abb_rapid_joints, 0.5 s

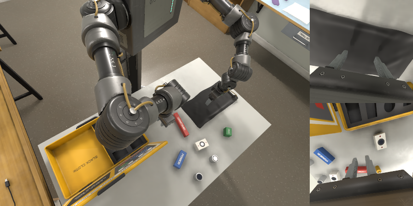R joints 94 38 -121 127 -64 -14 100, 390 -261 149, 0 0 -100, -97 25 0, 24. L joints 73 11 -104 72 -69 -11 -44, 532 118 39, -1 0 -100, -26 -97 0, 80. Torso joints 846. Camera 501 -539 875, -24 41 -88, 77 64 9
T_ROB_R: MoveAbsJ [94.0,37.8,-121.4,127.1,-64.2,-14.4,99.8], vmax, fine, tool0;
T_ROB_R: g_MoveTo 23.7;
T_ROB_L: MoveAbsJ [72.9,11.5,-103.8,72.4,-68.7,-10.7,-44.3], vmax, fine, tool0;
T_ROB_L: g_MoveTo 80.0;
Set_torso [845.5];

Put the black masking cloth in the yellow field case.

T_ROB_R: MoveAbsJ [94.0,37.8,-121.4,127.0,-64.2,-14.4,99.7], vmax, fine, tool0;
T_ROB_L: MoveAbsJ [70.5,10.5,-105.1,68.4,-65.8,-11.0,-47.1], vmax, fine, tool0;
